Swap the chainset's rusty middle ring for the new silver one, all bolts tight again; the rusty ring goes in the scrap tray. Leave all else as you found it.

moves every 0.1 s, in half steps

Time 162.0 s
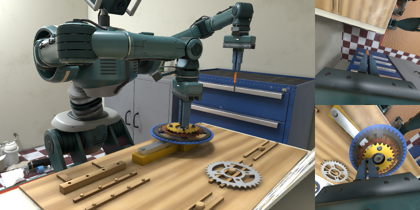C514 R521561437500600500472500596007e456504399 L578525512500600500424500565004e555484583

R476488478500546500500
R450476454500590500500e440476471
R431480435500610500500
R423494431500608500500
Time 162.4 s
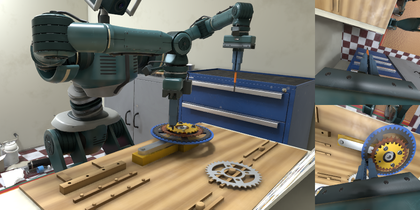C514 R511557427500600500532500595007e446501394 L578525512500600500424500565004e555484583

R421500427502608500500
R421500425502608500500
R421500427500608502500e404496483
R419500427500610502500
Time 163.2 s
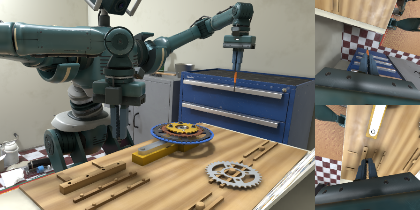C514 R479557398500600500597500477007e405503388 L578525512500600500424500565004e555484583

R419500425500610502500e416508517
R421500427500608500500
R425504429500608500500
R431514435500610500500
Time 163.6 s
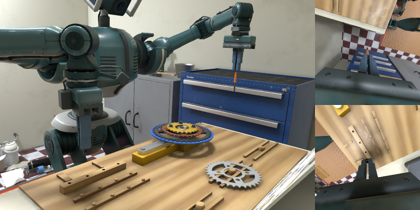C514 R461558381500600500543500410007e388506392 L578525512500600500424500565004e555484582

R452546456500612500500
R476570478500604500500
R490560492500566502500
R498530498498526500500
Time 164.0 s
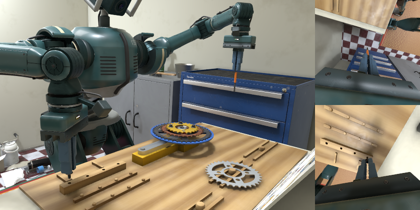C514 R456568376500600500486500401007e383510394 L578525512500600500424500565004e555484582

R500508500
R500502500500500500500
hold
hold
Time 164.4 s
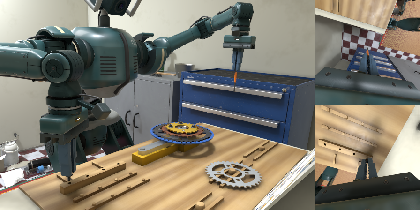C514 R456570376500600500484500401007e383511394 L578525512500600500424500565004e555484582

hold
R502506500
R504510500e506492498
R502512500
R500508500
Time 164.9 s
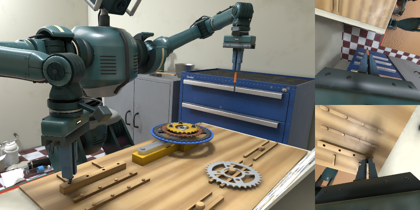C514 R456571376500600500484500401007e384510393 L578525512500600500424500565004e555484583

R496506502
hold
R494504502
hold
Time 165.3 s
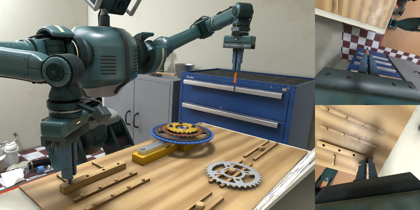C514 R456572377500600500484500401007e383510394 L578525512500600500424500565004e555484583

R498502500
R502500500
hold
hold
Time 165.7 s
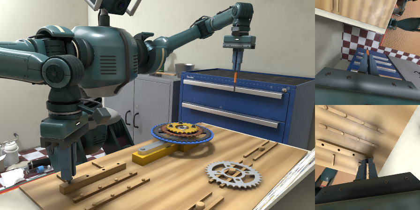C514 R456572377500600500484500401007e383510394 L578525512500600500424500565004e555484583

hold
R500502500
R500506498
R500510498
R500512500
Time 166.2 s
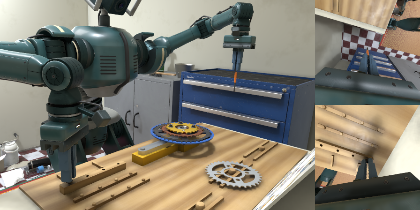C514 R456573376500600500484500401007e383510394 L578525512500600500424500565004e555484583

R500512500
R500512500
R500510500
R500500500
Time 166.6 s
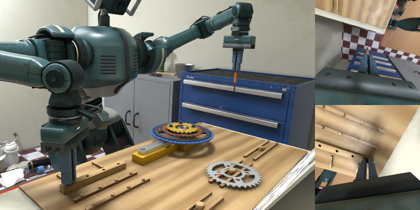C514 R456574377500600500484500401007e383510393 L578525512500600500424500565004e555484583

hold
hold
hold
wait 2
R500500500500500500511
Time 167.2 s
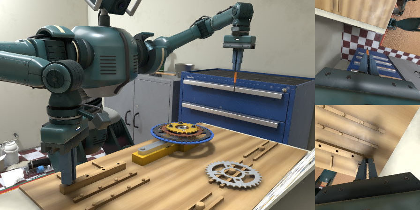C514 R456574377500600500484500401007e383511393 L578525512500600500424500565004e555484583

hold
hold
hold
R500492500
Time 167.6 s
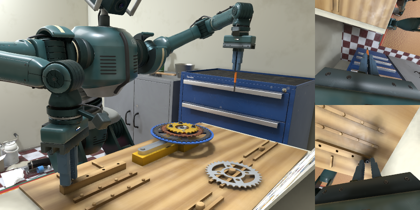C514 R456574377500600500484500401018e383511394 L578525512500600500424500565004e555484583

R500476500
R502452504500512500500
R508426510500538500500
R522424526500558500500
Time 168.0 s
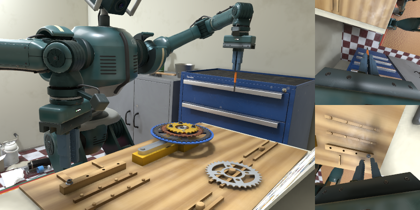C514 R457563378500600500467500406018e383509394 L578525512500600500424500565004e555484583

R544452552500564500500
R559482573500562500500
R567496579502562500500e562478481
R569500581502562500500e568472483
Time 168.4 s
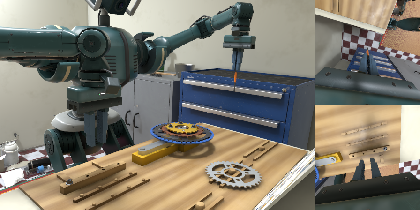C514 R469558393500600500429500429018e392505390 L578525512500600500424500565004e555484583

R567500581500560500500
R565500583500560500500
R567500581502560500500
R567502581502560500500
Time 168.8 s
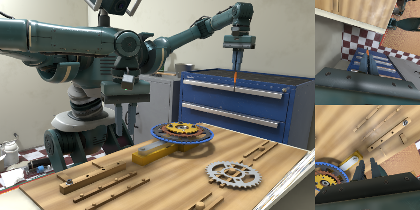C514 R483559410499600500406499465018e409500388 L578525512500600500424500565004e555484582

R567500581500560498500
R565500581500560498500e594476511
R565500581500560500500e596474517
R567500581500560500500e600478525
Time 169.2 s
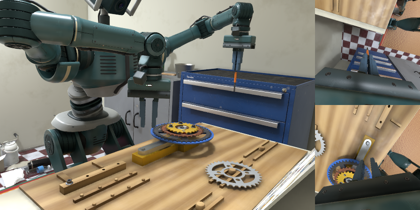C514 R497559427499600499400499508018e430495390 L578525512500600500424500565004e555484583

R567500581502560498500e596484531
R565504579502562498500e590488535
R559514573500562498500e586494539
R547518556500552500500e568498535
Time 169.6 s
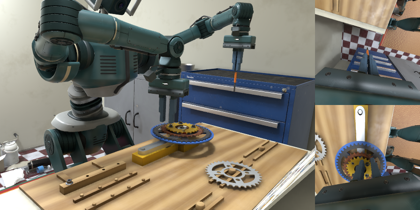C514 R510560443500600499413500549018e449493397 L578525512500600500424500565004e555484583

R526516530500528500500
R506508508
R498504498
hold
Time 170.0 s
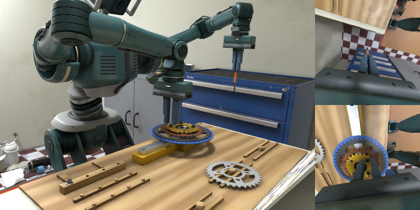C514 R512562445500600500417500556018e454493400 L578525512500600500424500565004e555484583

hold
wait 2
R502506500
R502514500
hold
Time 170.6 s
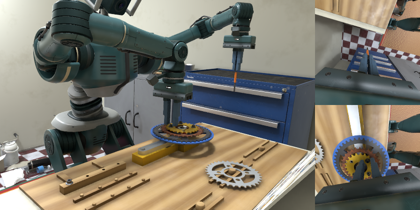C514 R512564445500600500417500556018e454494400 L578525512500600500424500565004e555484583

R500504502
hold
hold
R500500500500452500489
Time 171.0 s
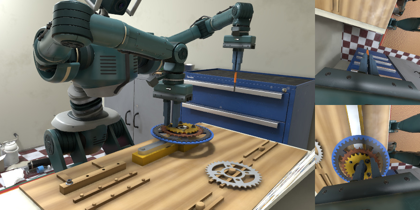C514 R512564445500600500417500556018e454494400 L578525512500600500424500565004e555484583

R500500500500402500500
R500500500500378500500
R500500498500376500500
R502500498500376500500
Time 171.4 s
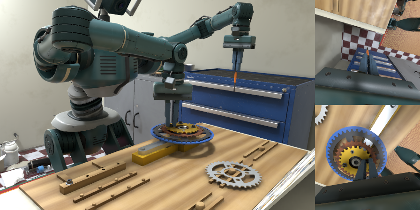C514 R512564445500600500400500492009e454497399 L578525512500600500424500565004e555484583

R502500498500376500497e500508498
R502500498500376500500
R502500498500376500500
R502500498500376500500
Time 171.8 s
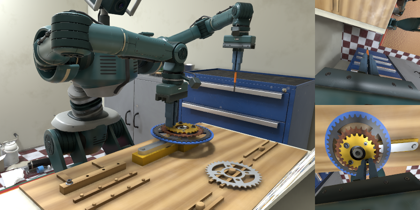C514 R512564445499600500454500411009e454500398 L578525512500600500424500565004e555484583

R502500500500376498500
R504500500500378498500
R504500500500376500500e502506500
R504500500500376500500
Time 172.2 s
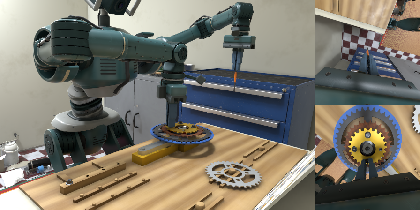C514 R512564445499600500540500408009e454502398 L578525512500600500424500565004e555484583

R502500502500376498500
R502500502500376498500
R502500502500376500500
R502500502500376500500e504504502
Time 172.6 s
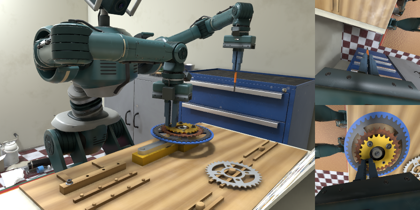C514 R512564445500600500597500474009e454505397 L578525512500600500424500565004e555484583

R502500502500376500500
R502500502502374500500
R500500502502376500500
R500500502500378500500
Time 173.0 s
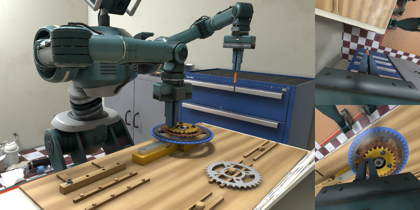C514 R512564445500600500581500559009e454506397 L578525512500600500424500565004e555484583

R500500502500376500500
R500500502500376500500e500500500
R500500502500376500500
R498500500500378500500
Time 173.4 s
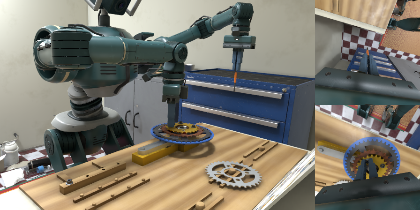C514 R512564445500600500504500600009e454507397 L578525512500600500424500565004e555484583

R498500500500384502500
R498500500498426500500
R500500500498472500500
R500500498500496500500
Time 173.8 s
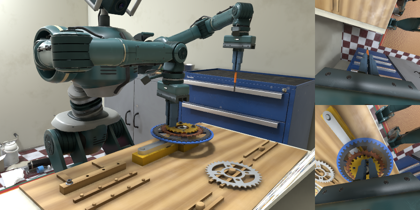C514 R512564445500600500451500587009e454508397 L578525512500600500424500565004e555484583

hold
hold
R500500500500506500506
R500500500500520500500
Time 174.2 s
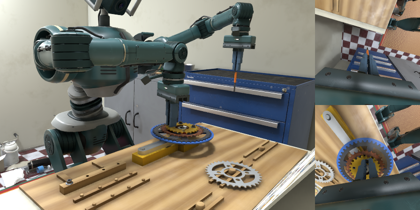C514 R512564445500600500453500588010e454508397 L578525512500600500424500565004e555484583

R500500500500558500500
R500500500500598500500
R500500500500618500500e498488500
R500500500500620500500
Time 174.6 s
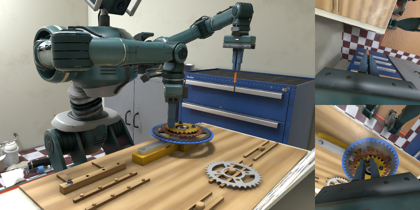C514 R512564445500600500510500599015e454507397 L578525512500600500424500565004e555484583

R500500500500622500500
R500500500502624500500
R500500500502624500500
R500500500500622500500
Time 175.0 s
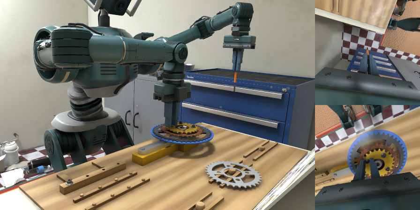C514 R512564445500600500584500555015e454506397 L578525512500600500424500565004e555484582

R500500500500622500500e498486500
R500500500500622500500
R500500500500622500500
R500500500500622500500
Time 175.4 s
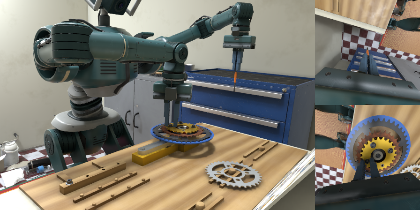C514 R512564445500600500595500470015e454504398 L578525512500600500424500565004e555484583

R500498500500622500500
R500500500500622500500
R500500500500622500500
R500500500500622500500e498484502
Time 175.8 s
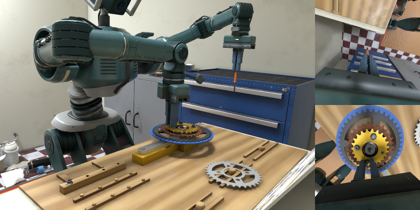C514 R512564445499600500538500407015e454503398 L578525512500600500424500565004e555484583

R500500500500624498500
R500500500500624498500
R498500500500622500500
R500500500500622500500
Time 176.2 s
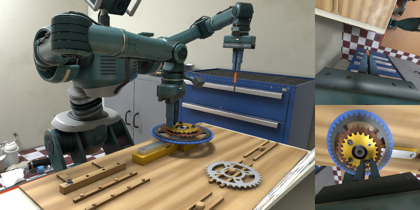C514 R512564445500600500452500412015e454500398 L578525512500600500424500565004e555484583

R500500500500622500500
R500500500500622500500e500482504
R500500500500624500500
R502498500500624500500
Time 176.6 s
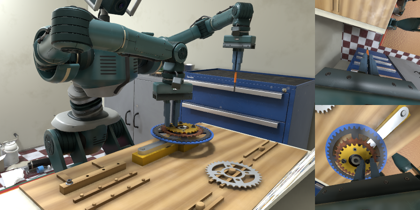C514 R512564445500600500402500482015e454496399 L578525512500600500424500565004e555484583

R500500500502622500500
R500500500502614500500
R500500500500572500500
R500500500500528500500
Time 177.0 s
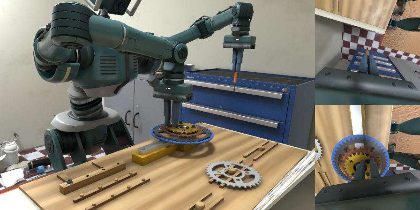C514 R512564445500600500416500554015e454494400 L578525512500600500424500565004e555484583

hold
R500500500500500500500
R500500500
R500500500500492500493
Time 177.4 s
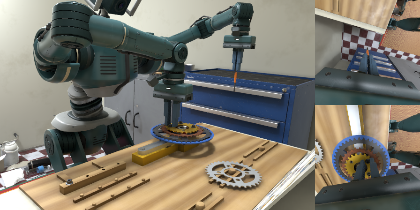C514 R512564445500600500417500555015e454494400 L578525512500600500424500565004e555484583

R500500500500450500500
R500500500500406500500
R500500500500382500500e500508498
R500500498500376500500
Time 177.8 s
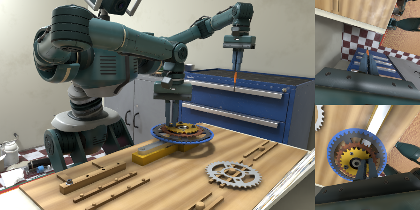C514 R512564445500600500400500492009e454496399 L578525512500600500424500565004e555484583

R502500498498376500497
R502500498498376500500
R502500500500376500500
R502500500500376500500
